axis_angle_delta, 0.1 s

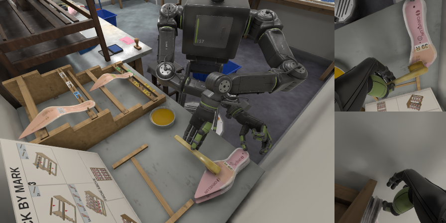R 564 218 842, 96 -1 -27, 4 99 10, 40, tips 15 20 124, 24 74 125, 7 74 125, -10 40 66, -22 39 59. L 640 2 898, 91 -29 -31, 31 -3 95, 4, tips 13 -39 123, 22 -56 126, 4 -59 126, -12 -59 121, -28 -65 110. Base. Camera 928 -15 1387, -65 -16 -75, -23 97 -1

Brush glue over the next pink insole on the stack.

right position: 0.0 -0.1 -0.5; rotation: 0.48 0.87 -0.07 0.7; gripper: 4.1; thumb: 1.2 -0.1 0.0; index: 0.0 0.0 0.0; middle: 0.0 0.0 0.0; ring: 0.0 0.0 0.0; little: 0.0 0.0 0.0
left position: 2.3 2.9 0.1; rotation: -0.46 0.89 0.00 1.2; gripper: 0.0; thumb: 0.1 -1.3 -0.5; index: -0.1 0.7 -0.2; middle: 0.0 0.0 0.0; ring: 0.0 0.6 -0.2; little: 0.0 0.0 0.0
base: 0.0 0.0 0.0
